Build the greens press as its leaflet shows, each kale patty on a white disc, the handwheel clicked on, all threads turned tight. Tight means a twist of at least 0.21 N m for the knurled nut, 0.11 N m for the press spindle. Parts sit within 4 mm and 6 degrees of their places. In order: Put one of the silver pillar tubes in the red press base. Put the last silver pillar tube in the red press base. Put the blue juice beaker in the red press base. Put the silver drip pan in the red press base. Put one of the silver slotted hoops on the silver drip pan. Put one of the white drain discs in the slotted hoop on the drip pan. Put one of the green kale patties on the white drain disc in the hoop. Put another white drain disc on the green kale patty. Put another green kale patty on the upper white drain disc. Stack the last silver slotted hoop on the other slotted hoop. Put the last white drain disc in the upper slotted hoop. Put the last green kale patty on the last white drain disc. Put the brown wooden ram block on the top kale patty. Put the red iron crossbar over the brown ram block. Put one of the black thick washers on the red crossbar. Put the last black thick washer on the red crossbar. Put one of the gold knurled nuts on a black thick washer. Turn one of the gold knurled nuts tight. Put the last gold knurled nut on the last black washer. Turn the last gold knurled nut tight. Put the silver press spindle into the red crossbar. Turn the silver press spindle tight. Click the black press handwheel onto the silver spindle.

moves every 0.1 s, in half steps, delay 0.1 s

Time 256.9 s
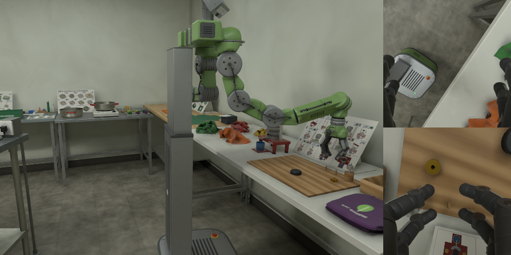C512 R670598560500600501431499573030t518477646i518523647m482523647r482477647e595551567 L485577768500600500567500574126t518574647i518426647m482426647r482574647e511540700

R495568472498484498500
R497562490
R498546498
R498530500
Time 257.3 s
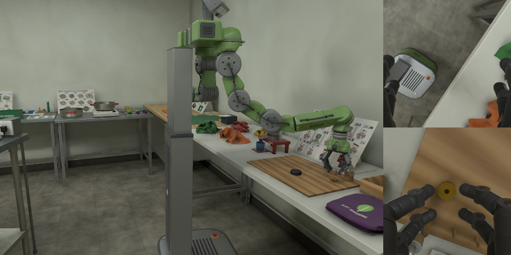C512 R669612553500600500422500562030t518477646i518523647m482523647r482477647e594555564 L485577767500600500567500574126t518574647i518426647m482426647r482574647e511540700

R498512500
hold
hold
hold
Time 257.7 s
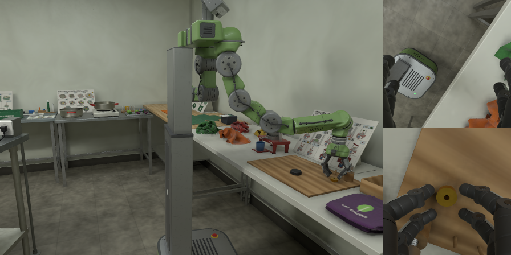C512 R669616553500600500422500562030t518477646i518523647m482523647r482477647e593557564 L485577768500600500567500574126t518574647i518426647m482426647r482574647e511541700

hold
R500500500
hold
Re504462500
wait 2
R500514498t500505500i500494500m500494500r500506500
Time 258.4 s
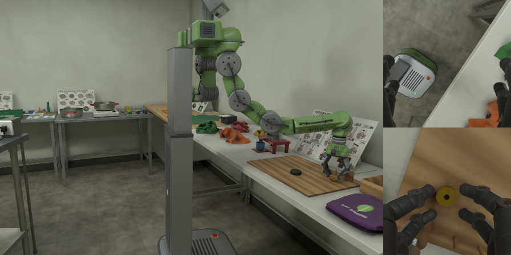C512 R669616553500600500422500562030t518477646i518523647m482523647r482477647e593557564 L485577768500600500567500574126t518574647i518426647m482426647r482574647e511541700

R500530498t500511500i500488500m500489500r500512500
R500528498t500511500i500488500m500488500
R500514498t500503499i500495498m500495498r500505498
R500504498t500506498i500489496m500489496r500511496
